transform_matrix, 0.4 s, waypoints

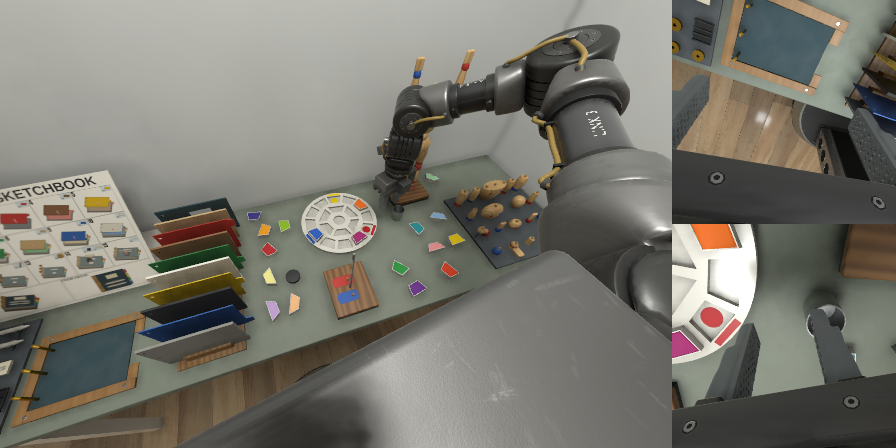R 504 -385 78, 1 0 -100, 18 -98 0, 41. L 456 440 310, 0 0 -100, 0 -100 0, 110. Base. Head -25 53. Camera 117 -31 637, 54 -25 -80, -42 -91 0
right matrix: 0.983 0.183 0.009 0.504 0.183 -0.983 0.002 -0.385 0.009 0.000 -1.000 0.078; gripper: 0.041
left matrix: 1.000 0.000 0.000 0.456 0.000 -1.000 0.000 0.440 0.000 0.000 -1.000 0.310; gripper: 0.110
base: 0.000 0.000 0.000
head: -0.434 0.927

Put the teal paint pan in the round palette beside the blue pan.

right matrix: 0.995 0.100 0.002 0.425 0.100 -0.995 -0.005 -0.447 0.001 0.005 -1.000 0.056
